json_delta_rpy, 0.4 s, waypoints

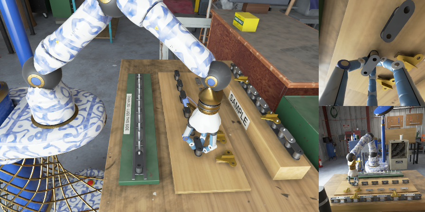R 558 -169 26, 0 0 -100, 100 1 0, 11, tips 0 -16 145, 10 8 143, -10 8 143. Base. Camera 382 -628 533, 7 79 -60, 100 -5 5

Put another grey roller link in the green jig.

{"arm": {"position": {"x": -13.9, "y": 0.1, "z": 20.6}, "grip": 0.00, "thumb": {"thumb_x": 0.0, "thumb_y": 6.3, "thumb_z": -2.5}, "index": {"index_x": -3.5, "index_y": -3.5, "index_z": -1.6}, "middle": {"middle_x": 3.6, "middle_y": -3.1, "middle_z": -1.6}}, "base": {"forward": 0.3, "left": -0.5, "turn_left": 0.0}}
